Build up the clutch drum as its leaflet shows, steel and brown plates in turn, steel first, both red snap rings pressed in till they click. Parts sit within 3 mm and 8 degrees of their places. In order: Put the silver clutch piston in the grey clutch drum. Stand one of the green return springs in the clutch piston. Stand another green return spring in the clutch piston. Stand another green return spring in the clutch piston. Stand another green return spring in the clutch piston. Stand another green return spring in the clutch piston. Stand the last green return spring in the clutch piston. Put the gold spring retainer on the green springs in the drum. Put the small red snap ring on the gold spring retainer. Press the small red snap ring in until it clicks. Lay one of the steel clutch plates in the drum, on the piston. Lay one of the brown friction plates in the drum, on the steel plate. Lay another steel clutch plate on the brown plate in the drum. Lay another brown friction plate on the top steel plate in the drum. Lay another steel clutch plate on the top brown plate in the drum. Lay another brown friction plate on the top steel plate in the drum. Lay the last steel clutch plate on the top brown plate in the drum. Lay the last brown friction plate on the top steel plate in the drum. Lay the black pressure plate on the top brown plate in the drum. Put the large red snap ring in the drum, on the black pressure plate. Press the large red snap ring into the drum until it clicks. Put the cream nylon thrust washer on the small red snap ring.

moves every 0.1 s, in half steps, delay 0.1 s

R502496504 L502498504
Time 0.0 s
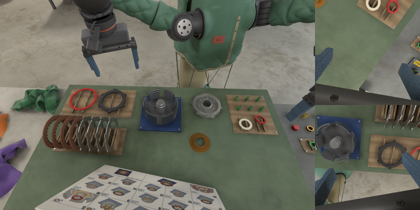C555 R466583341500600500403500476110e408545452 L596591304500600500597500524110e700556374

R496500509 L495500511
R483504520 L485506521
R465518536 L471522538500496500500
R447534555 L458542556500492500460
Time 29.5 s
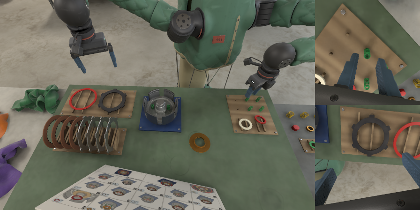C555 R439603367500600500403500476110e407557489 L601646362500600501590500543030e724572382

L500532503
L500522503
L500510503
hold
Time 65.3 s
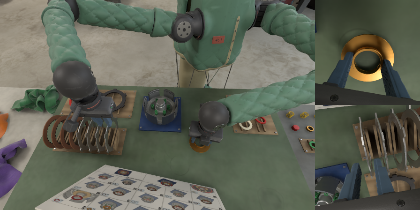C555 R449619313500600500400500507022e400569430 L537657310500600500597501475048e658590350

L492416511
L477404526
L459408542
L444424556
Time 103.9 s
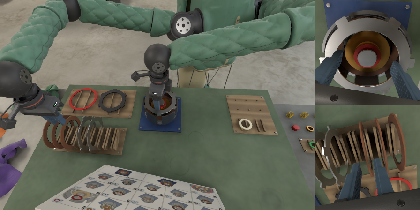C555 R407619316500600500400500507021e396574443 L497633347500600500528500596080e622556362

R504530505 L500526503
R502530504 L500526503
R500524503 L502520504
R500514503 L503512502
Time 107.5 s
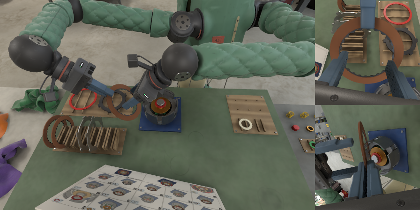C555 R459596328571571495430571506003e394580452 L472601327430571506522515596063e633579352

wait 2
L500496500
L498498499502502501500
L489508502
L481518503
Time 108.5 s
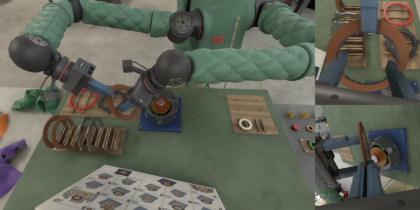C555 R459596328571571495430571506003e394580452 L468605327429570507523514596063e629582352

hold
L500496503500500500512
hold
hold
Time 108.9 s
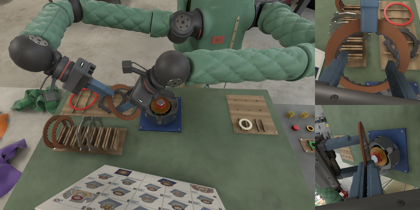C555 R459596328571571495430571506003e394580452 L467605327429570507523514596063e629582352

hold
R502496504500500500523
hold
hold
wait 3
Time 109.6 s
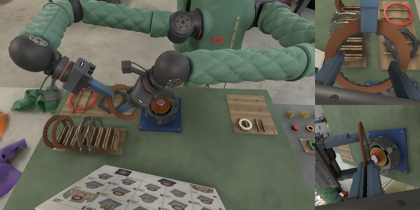C555 R459596328571571494430571506003e394580452 L467605327429570507523514596073e629582352

hold
hold
R499494502 L505498503
R489484502 L515508503
R476476503500500503500 L528522502
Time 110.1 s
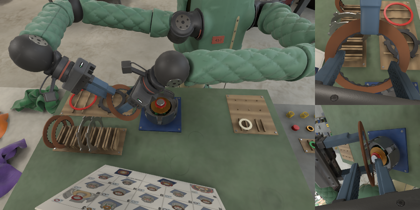C555 R459596328571571495430571506026e394580452 L467605327429570507523514596073e629582352

R459484496499500512500 L544536507499500492500
R444502485501500523500 L557544516498500479500
R445520481503500531500 L555542526497500469500
R452530481502500536496 L549536532497500466500e489454512
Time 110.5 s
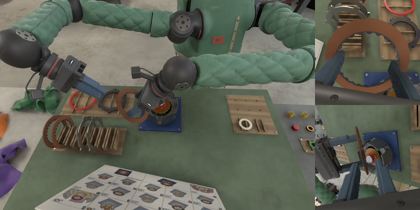C555 R451594326565576495425565506026e394579451 L475613328434575506524513596073e635582352

R462536481502500536500 L544530535496500463500
R465538480502500538500 L544526538498500462500
R469540481502500538500 L541526539498500462500
R469542481502500538500 L541528539498500462500
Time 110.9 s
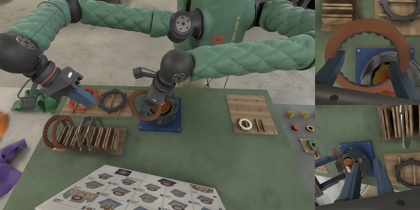C555 R442602322545589497411545507022e395578445 L484620334454589504526509596073e634570355

R472544481502500538500 L540528540495500462500
R473544483501500537500 L539526539495500462500
R477542484502500536500 L536526540496500463500
R479538485501500533500 L531526536497500466500
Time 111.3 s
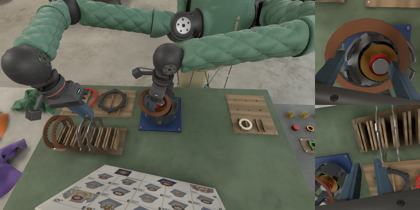C555 R436611317519598499402519508022e396576440 L492627342479598502528504596073e629560359

R485532490502500526500 L523524526498500474500
R491522496500500517500e503500478 L515518518498500482500
R497508500500500510500
L504498505500500497500
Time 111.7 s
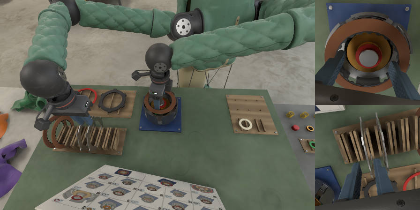C555 R432619314501600500400501508022e397575436 L497632347498600500528500596073e623556362

hold
hold
hold
hold
R503508502 L499496504
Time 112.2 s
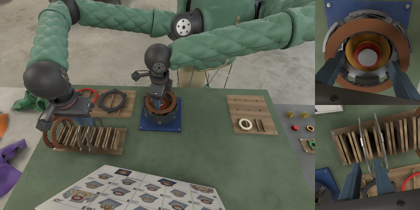C555 R432619314500600500400500508022e397574436 L497632347500600500528500596073e622556362

R505522503 L499498504
R504532505 L499508504
R500530503 L500518503
R500522503 L500526503
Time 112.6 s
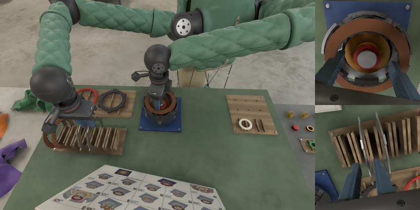C555 R432624315500600500400500508022e397575436 L497634347500600500528500596073e622556362

R503516502 L502526501
L503522502
R502500504 L502514504
R500496503
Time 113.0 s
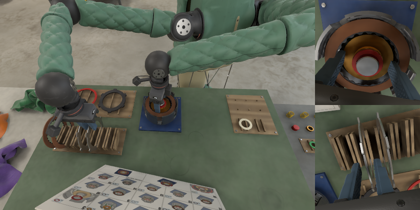C555 R433628314500600500400500508022e397575436 L497639347500600500528500596072e621559361

hold
hold
R500496503500498500478 L502496501500500500493
hold
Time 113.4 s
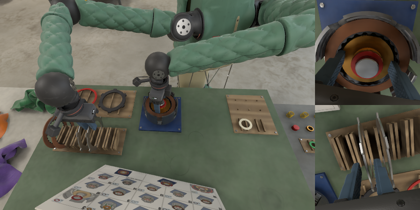C555 R432628314500600500400500508022e397575436 L497640347500600500528500596073e621559361

hold
L502498504
R503494502 L502494504
R503478502 L500480503
R502458504 L500460500499500502500e491492506
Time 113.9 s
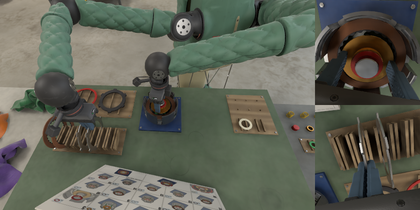C555 R432628314500600500400500507002e397575436 L497640347500600500528500596066e621559361

R502428504 L493440493500500510500e502492504
R504406505498500499500 L484424484502500521504
R511404508500500490500 L476424476503500531500
R522414513499500480500 L471430472502500536500
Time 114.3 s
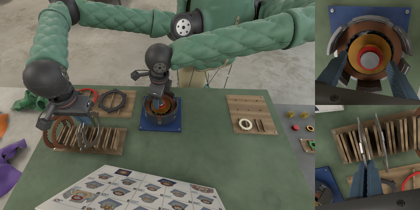C555 R432615315500600500400500507002e397574435 L495629346493600501528501596066e624556362

R532438517498500472500 L468440473502500536500
R536454522497502466500 L465440470504500537500
R540468526496502463500 L464442468502500538500
R544472528498500462500 L461444468502500538500
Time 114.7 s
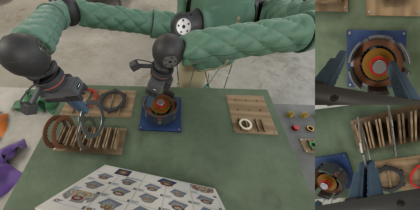C555 R438602318518598499402518507002e396577437 L488617339469595503527506596070e631561359

R545476527496500463500 L461446468502500538500
R545480527498500462500 L461448465502500538500
R548484526498500462500 L460454467502498536500
R548484526498500462500 L457460470501498533500
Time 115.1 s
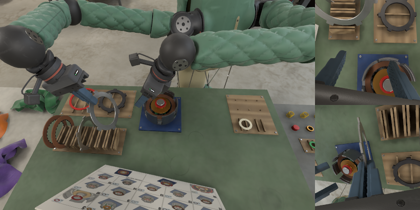C555 R447598322543590497410543507002e395579444 L480606332445584505525511596070e634570355

R547486523498500464500 L465476480502500526500
R544488521497500466500 L474488489501500520500
R536492515498500474500
R525494510498500482500 L496496502
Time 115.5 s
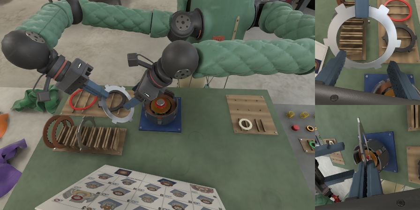C555 R456596327564577495424564506002e394581450 L473601327431572505522514596070e633578353

R515496506500500490500
hold
hold
hold
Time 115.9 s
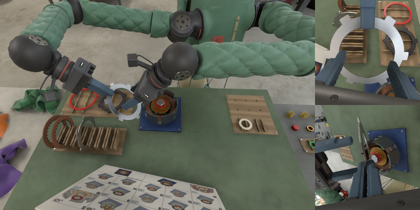C555 R459596328571571495430571505002e394582452 L472601327430571505522515596070e633579353

L490508503
L479516502
L478518504
L483512503
L493504503
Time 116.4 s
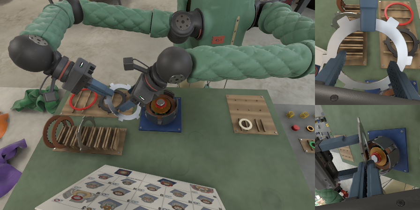C555 R459596328570571495429571505002e394582452 L468604327430571505522515596070e630580352

hold
hold
L502498504500500500512
hold
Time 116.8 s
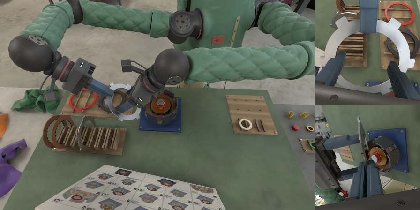C555 R459596328570571495429571505002e394582452 L467605327430571505522515596070e629580352

hold
hold
R502496501500500500523
hold
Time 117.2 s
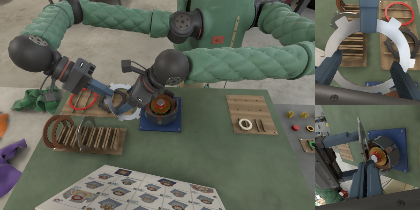C555 R459596328570571495429571505002e394582452 L467605327430571505522514597080e629581352

hold
hold
L503494502
hold
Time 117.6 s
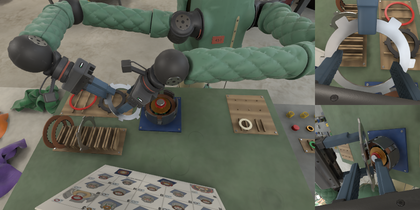C555 R459596327571571495429571506025e394582451 L467605327430571505522514596080e629581352

R500494503 L503496502
R489484505 L513508502
R472472505499500502500 L528522502
R443470502500500507500 L546536508499500492500
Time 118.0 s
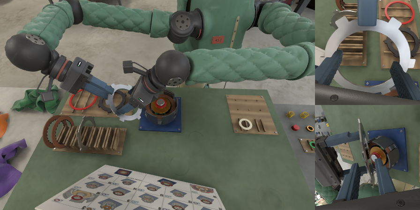C555 R457594328571571495429571506025e394582451 L469607327430571505522515596080e630581352

R417478496500500514496 L556544517499500480500e516486501
R402496490502500526500 L555542526499500470500
R399514488503500534500 L547534530497500466500
R403530486502500538500 L544530535496502463500
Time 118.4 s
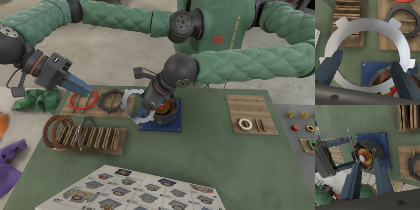C555 R441592326561579495421561506021e394580451 L479616330441580505524512596080e636577353

R405538485501500540500e504490473 L542528537498500462500
R409544483503500541500e505486472 L541526539498500462500
R409548483503500541500 L540526540498500462500
R414552484503500541500 L540526540496500463500
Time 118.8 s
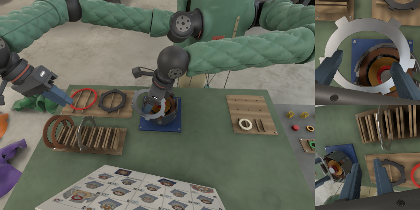C555 R421600322538592497408538507021e395577448 L487622337464593503527507596080e633567356

R412558483503500541500 L539528542498500462500
R421560484502500538500 L536526540498500464500
R430560485502500538500 L532526535497500466500
R449550489501500530500 L523524526497500473500
